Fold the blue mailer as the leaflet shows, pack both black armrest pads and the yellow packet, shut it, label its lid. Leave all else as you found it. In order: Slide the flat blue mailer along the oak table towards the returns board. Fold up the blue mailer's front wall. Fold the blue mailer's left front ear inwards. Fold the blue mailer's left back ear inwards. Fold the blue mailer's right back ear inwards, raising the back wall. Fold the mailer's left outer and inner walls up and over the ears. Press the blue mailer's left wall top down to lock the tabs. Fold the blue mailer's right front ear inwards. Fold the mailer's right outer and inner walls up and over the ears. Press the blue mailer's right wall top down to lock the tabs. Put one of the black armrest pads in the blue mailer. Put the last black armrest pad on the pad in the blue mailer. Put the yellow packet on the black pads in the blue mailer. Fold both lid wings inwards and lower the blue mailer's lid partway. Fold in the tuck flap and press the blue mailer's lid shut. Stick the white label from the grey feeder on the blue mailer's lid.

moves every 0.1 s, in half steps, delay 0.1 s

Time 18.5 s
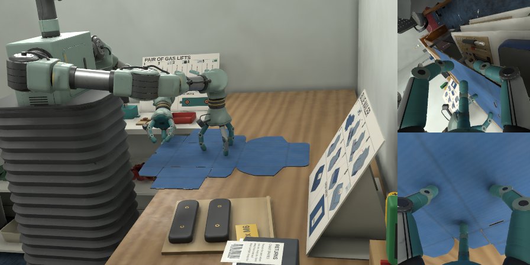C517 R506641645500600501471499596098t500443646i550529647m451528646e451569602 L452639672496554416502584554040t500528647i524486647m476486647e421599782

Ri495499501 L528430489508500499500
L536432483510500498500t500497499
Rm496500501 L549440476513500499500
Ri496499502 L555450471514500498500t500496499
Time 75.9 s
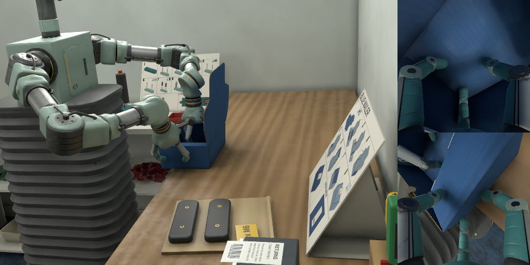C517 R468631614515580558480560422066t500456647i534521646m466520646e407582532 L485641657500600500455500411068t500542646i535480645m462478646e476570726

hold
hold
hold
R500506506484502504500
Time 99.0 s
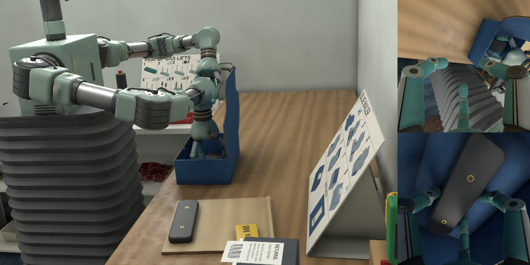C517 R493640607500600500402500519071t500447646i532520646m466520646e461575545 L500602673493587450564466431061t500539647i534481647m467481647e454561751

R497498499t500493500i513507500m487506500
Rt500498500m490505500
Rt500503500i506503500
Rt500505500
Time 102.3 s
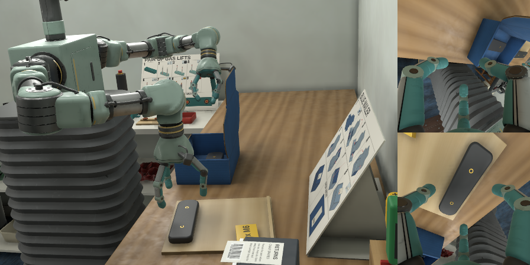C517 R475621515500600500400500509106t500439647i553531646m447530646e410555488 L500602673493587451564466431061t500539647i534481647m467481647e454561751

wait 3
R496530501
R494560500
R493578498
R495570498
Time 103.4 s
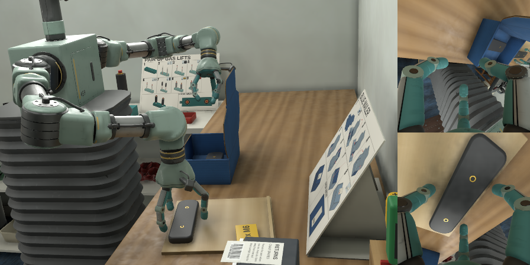C517 R474638514499600500400499509106t500439647i553531646m447530646e410563489 L500602673493587451564466431061t500539647i534481647m467481647e454561751

R498500501
hold
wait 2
Rt500505500i496498500m504498500
Rt500513500i489494500m511494500
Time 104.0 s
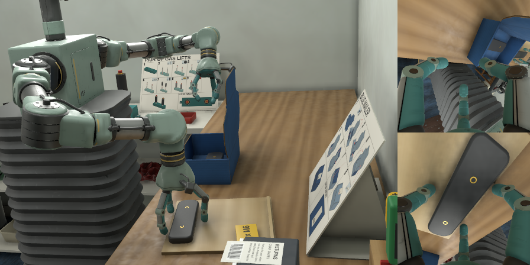C517 R474638514500600500400500509106t500439647i553531646m447530646e410563489 L500602673493587451564466431061t500539647i534481647m467481647e454561751

Ri489494500m511494500
Ri489494500m511494500
Rt500503500i490494500m510494500
Rt500503500i490494500m510494500
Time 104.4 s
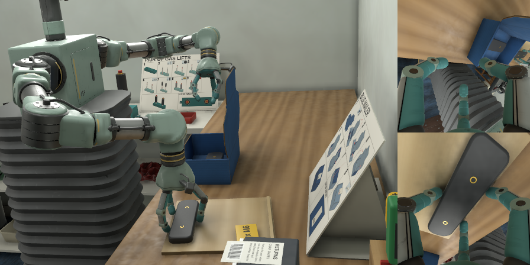C517 R474638514500600500400500509080t500451647i541524646m460524646e410563489 L500602673493587451564466431061t500539647i534481647m467481647e454561751

Rt500492500i490494500m499500500
Rt500498500i493496500m500499500
Rt500507499i499498499m504497499
Rt500514499i494496498m512493498
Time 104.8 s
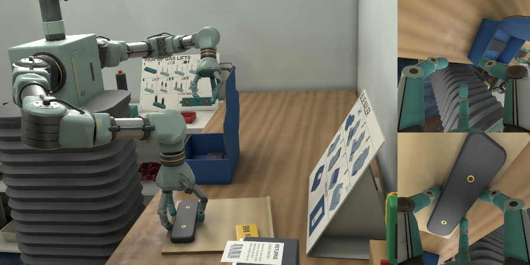C517 R474638514500600500400500509074t500446647i532519647m463522647e410563489 L500602673493587451564466431061t500539647i534481647m467481647e454561751

Rt500515498i490493496m515491496
Ri488492496
Rt500515498i488490496m510490497
Ri491490497m506491498
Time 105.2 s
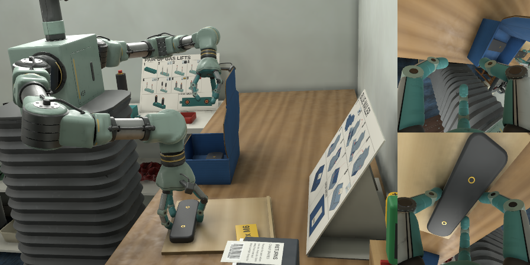C517 R474638514500600500400500509063t500451646i529520645m472520645e410563489 L500602673493587451564466431061t500539647i534481647m467481647e454561751

Ri495490498m504491499
hold
Ri496488498m504491498
hold
hold
Rm502490498
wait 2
R498464501i497488498m501491499
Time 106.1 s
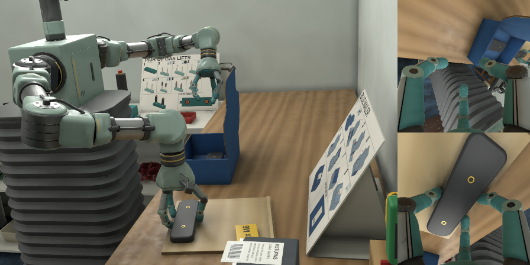C517 R474638514500600500400500509061t500450647i527519645m473519645e410563489 L500602673493587451564466431061t500539647i534481647m467481647e454561751

R499428503
R501390510
R501378527500502500500
R505396566500506500500
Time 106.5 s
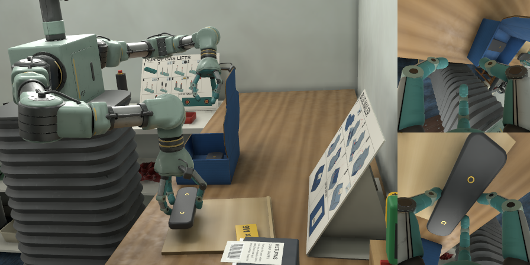C517 R474627515500600500400500509061t500450647i527519645m472519646e409559488 L500602673493587451564466431061t500539647i534481647m467481647e454561751

R511426606500508500500i497487498m500491499
R517456638500510500500
R522470653500510500500
R526480658
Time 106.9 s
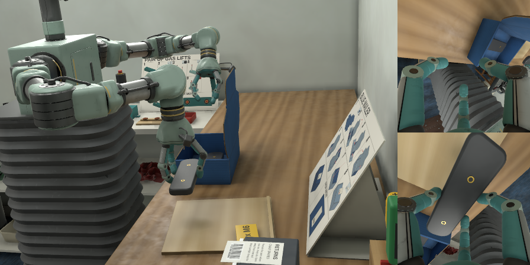C517 R477614533500600500401500514061t500450647i527518646m472519646e417554491 L500602673493587451564466431061t500539647i534481647m467481647e454561751

R529488659500506500500i497488497m499490499
R531494659
R533498658
R533500658
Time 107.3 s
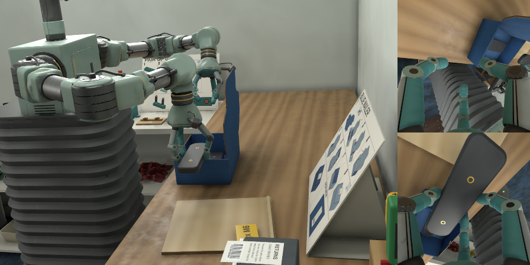C517 R483613563500600499402500518061t500450647i526518645m471518646e440555507 L500602673493587451564466431061t500539647i534481647m467481647e454561751

R534500655
R534500655502502499500
R533502653
R530512644
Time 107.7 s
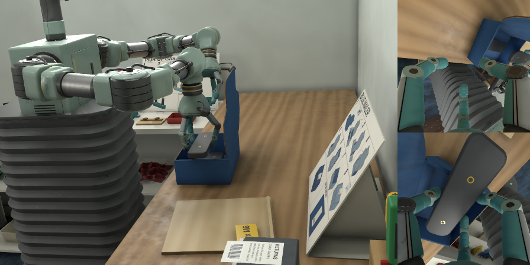C517 R488613587500600500402500518061t500449647i526518645m471518646e453556523 L500602673493587451564466431061t500539647i534481647m467481647e454561751

R525530624
R518570583
R507604540e507582546
R501606508
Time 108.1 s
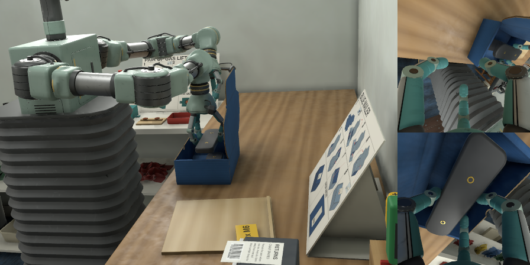C517 R493623608499600500402499519061t500449647i526518645m471518646e463564544 L500602674493587450564466432061t500539647i534481647m467481647e454561751

R497584497
R497546497
hold
R498502501
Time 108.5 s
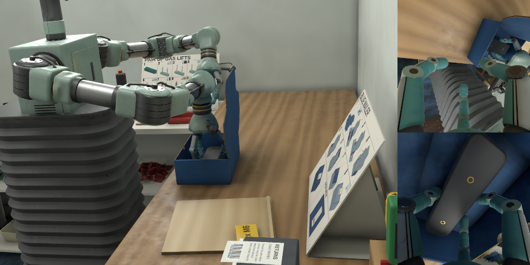C517 R493635607500600500402500518061t500449647i526518645m471518646e461572544 L500602673493587451564466431061t500539647i534481647m467481647e454561751

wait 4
R497496497
hold
R497496497
R497496497
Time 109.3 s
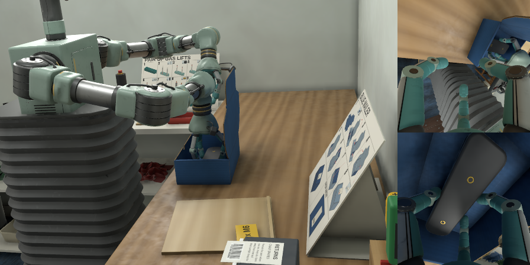C517 R493635607500600500402500518061t500449647i526518645m471518646e461572544 L500602673493587450564466431061t500539647i534481647m467481647e454561751

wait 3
Rt500508499i499495499m500496499
Rt500501500i499500500m501500500
Rt500499500i501501500m499501500
Rt500498500i503501500m497501500
Rt500497500i504501500m496501500
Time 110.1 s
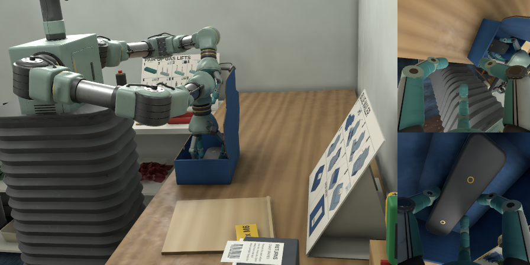C517 R493635607500600500402500518064t500447647i526520645m471519646e461572544 L500602673493587450564466431061t500539647i534481647m467481647e454561751

Rt500493500i513505500m488506500
Rt500491500i518508501m485508501
Rt500496500i515506501m487507501
Rt500502500m492503500
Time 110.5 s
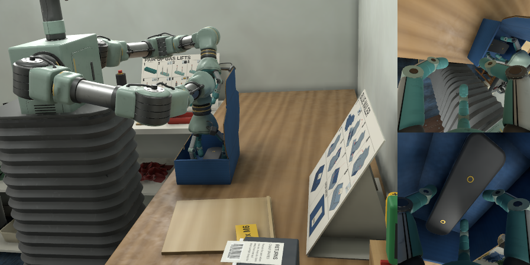C517 R493635607500600500402500518088t500439647i540525646m459525647e461572544 L500602673493587450564466431061t500539647i534481647m467481647e454561751

Rt500505500i504501500
Rt500506500
hold
R497498499
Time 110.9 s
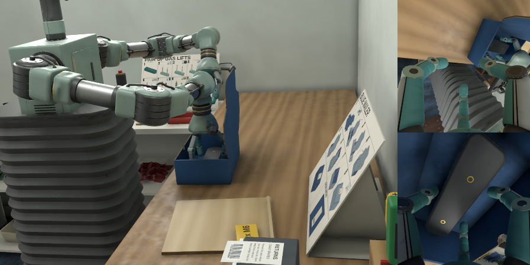C517 R493635607500600500402500518092t500446647i546527647m453527646e461572544 L500602673493587450564466431061t500539647i534481647m467481647e454561751

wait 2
R497446499t500495500i505502500m496503500
R496398495
R495368479t500496500
R486386454t500499500i501501500
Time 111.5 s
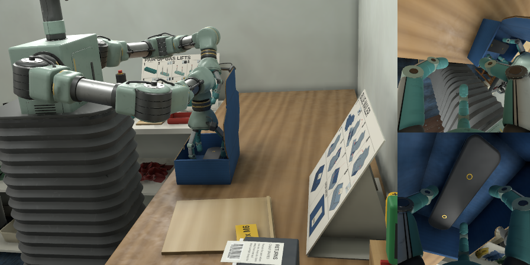C517 R493625607500600500402500518100t500442647i550529647m450529646e462563542 L500602673493587450564466431061t500539647i534481647m467481647e454561751

R477426413500498500500m499500500
R470460379500496500500
R463484354
R461492348499494503500
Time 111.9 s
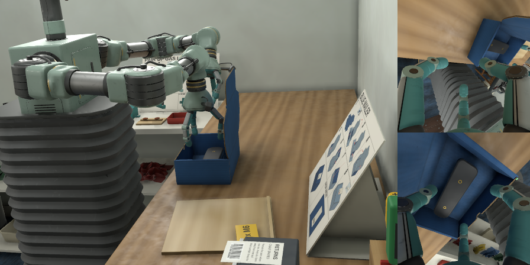C517 R490613592501600500401501517101t500442647i551529647m449529646e455556526 L500602673493587450564466432061t500539647i534481647m467481647e454561751

R461492347
R464492350498494501500
R466492351500496500500
R473494351500494500500
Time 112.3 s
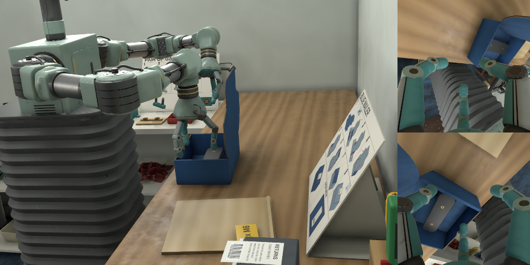C517 R483612566500600500401500514101t500442647i551529647m449529646e440554507 L500602673493587450564466431061t500539647i534481647m467481647e454561751

R488494352
R505496355500494500500
R526496360500494500500
R545498364500494500500
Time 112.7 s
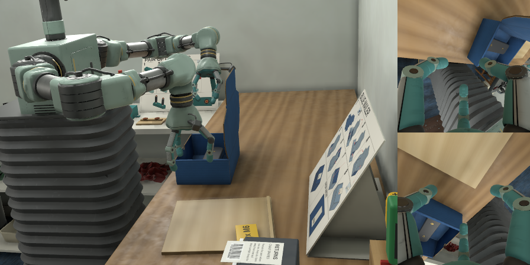C517 R482611541500600501401500511101t500442647i551529647m449529646e426552496 L500602673493587450564466431061t500539647i534481647m467481647e454561751

R563500369498494501500
R576500371497494499500
R583502372497494499500
R585500376499494498500
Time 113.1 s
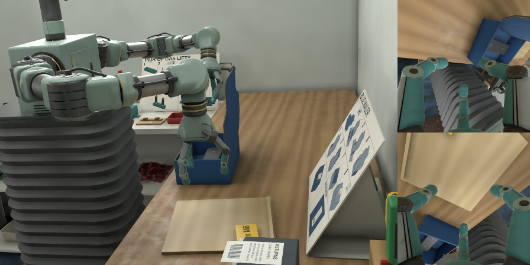C517 R493612518499600501400499508101t500442647i551529647m449529646e427550497 L500602673493587451564466431061t500539647i534481647m467481647e454561751

R576500388499494498500
R566500403497494499500
R558502417
R547526433497496499500
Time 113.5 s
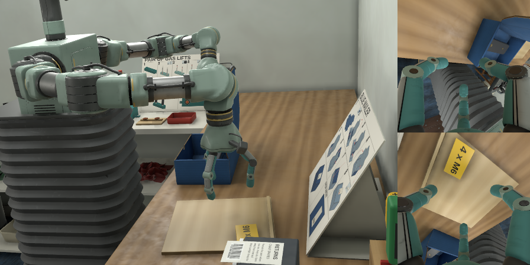C517 R506612499499600501400499504101t500442647i551529647m449529646e437550505 L500602673493587451564466431061t500539647i534481647m467481647e454561751

R536554450
R521560468
R510540486
hold
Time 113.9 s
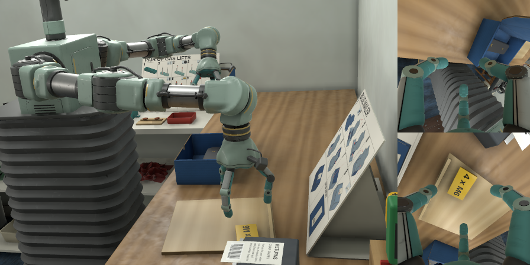C517 R512619490499600501400499503101t500442647i551529647m449529646e445555513 L500602673493587451564466431061t500539647i534481647m467481647e454561751

hold
hold
hold
hold
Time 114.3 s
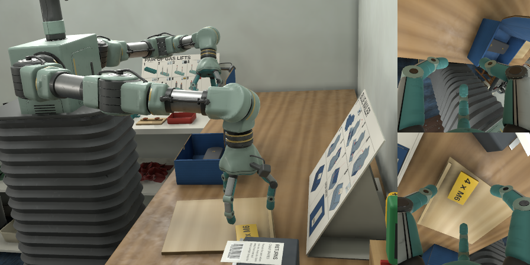C517 R513621490500600500400500503101t500442647i551529647m449529646e447556515 L500602673493587450564466431061t500539647i534481647m467481647e454561751

hold
R493498504
R492498507
hold
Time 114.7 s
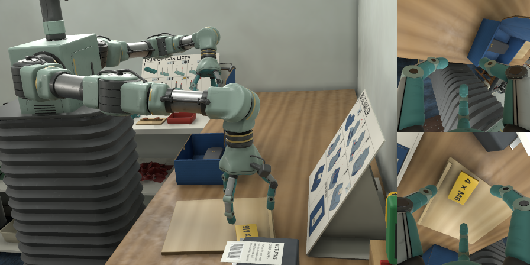C517 R513622490500600500400500503101t500442647i551529647m449529646e447556514 L500602673493587450564466431061t500539647i534481647m467481647e454561751

hold
hold
R493538504
R489576506
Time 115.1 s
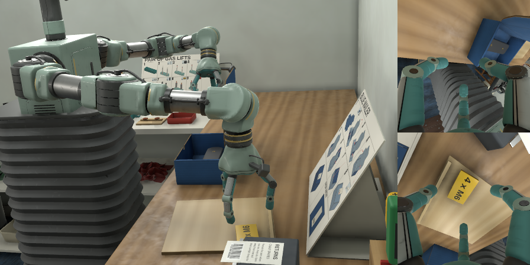C517 R513622490500600500400500503101t500442647i551529647m449529646e446556513 L500602673493587450564466431061t500539647i534481647m467481647e454561751

R487592506
R487574505
R480542503
R467518503
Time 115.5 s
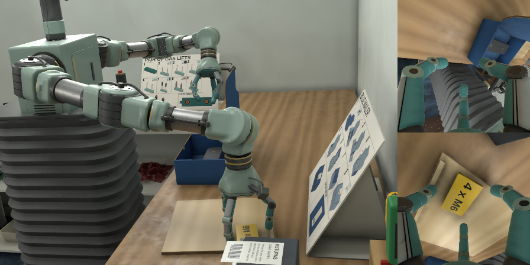C517 R511636491500600500400500503101t500441647i551529647m449529646e446563514 L500602673493587451564466431061t500539647i534481647m467481647e454561751

R458502502
R458500502
R465504501
R472510503
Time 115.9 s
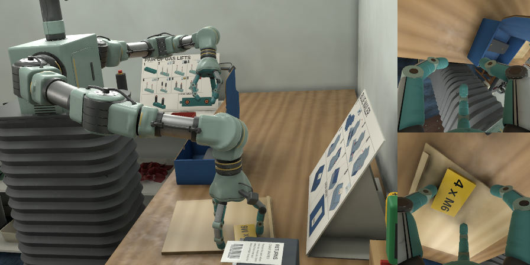C517 R505637491500600500400500503101t500441647i551529647m449529646e437564505 L500602673493587450564466431061t500539647i534481647m467481647e454561751

R482508502
R490504501
hold
R496498501
hold
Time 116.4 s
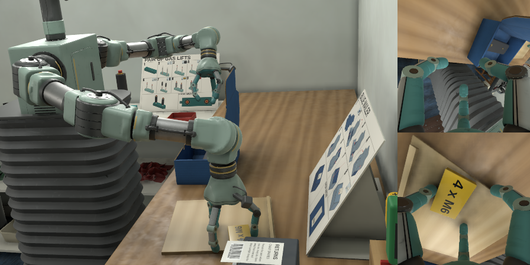C517 R503639491500600500400500503101t500441647i551529647m449529646e435564503 L500602673493587450564466431061t500539647i534481647m467481647e454561751

Rt500503500i498499500m503499500
Rt500511500i491494500m510494500
Rt500512500i490494500m511494500
Ri490494500m511494500
Rt500505500i501501500m511494500
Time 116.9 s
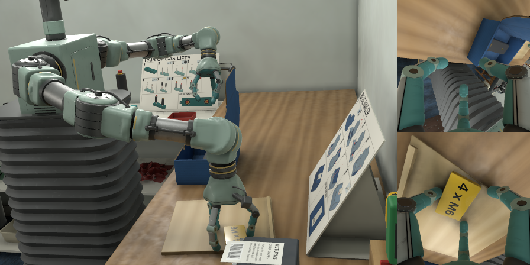C517 R503639491500600500400500503080t500453647i543525647m459524646e435564503 L500602673493587450564466431061t500539647i534481647m467481647e454561751

Rt500509500m510494500
Rt500511500i505503500m510494500
Rt500500499i497498500m501499500
Rt500500499i491495500m504497499
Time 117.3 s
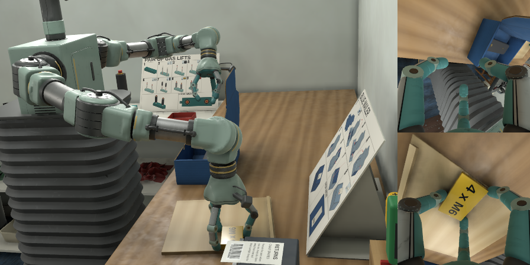C517 R503639491500600500400500503072t500459647i546527647m467520647e435564504 L500602673493587450564466431061t500539647i534481647m467481647e454561751

Rt500504499i487492499m508495498
Rt500508498i487493498m509494497
Ri492495499
Rt500513498i493494499m507492498
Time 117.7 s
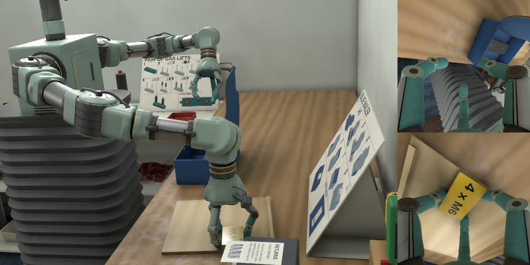C517 R503639491500600500400500503062t500458646i535522646m472519645e435564503 L500602673493587451564466431061t500539647i534481647m467481647e454561751

Ri496495499
Ri497494499m506491498
Rt500511498m505490498
hold
Rm505489498
hold
Ri498494500m504488498
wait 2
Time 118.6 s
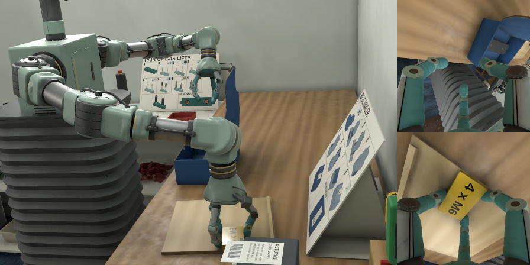C517 R503639491500600500400500503061t500458647i534521646m472518646e435564503 L500602673493587450564466431061t500539647i534481647m467481647e454561751

R498464501
R496430501i499493499
R494390508
R486380522
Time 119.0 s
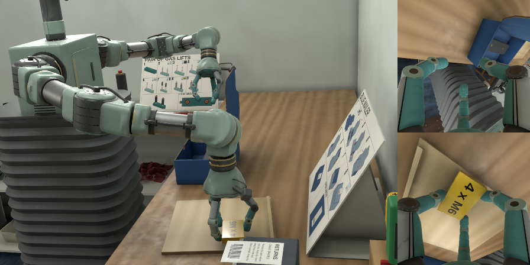C517 R503630491500600500400500503061t500458647i534520646m472517646e433559502 L500602673493587451564466431061t500539647i534481647m467481647e454561751

R469400557500504500500
R449432591500506500500i500494499e457474468 Le505500496
R434462622501510502500
R427476635500510500500
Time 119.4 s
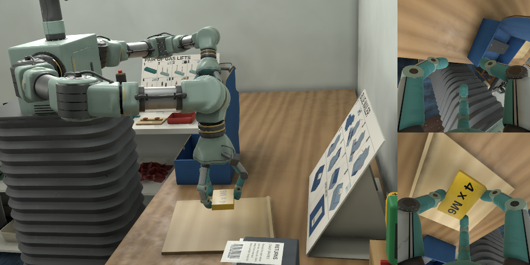C517 R496616504500600499400500506061t500457647i535520646m472517646e426553496 L500602673493587450564466431061t500539647i534481647m467481647e454561751

R426482641501510502500
R428484643503510501500
R437486644503510501500
R448488646503510501500
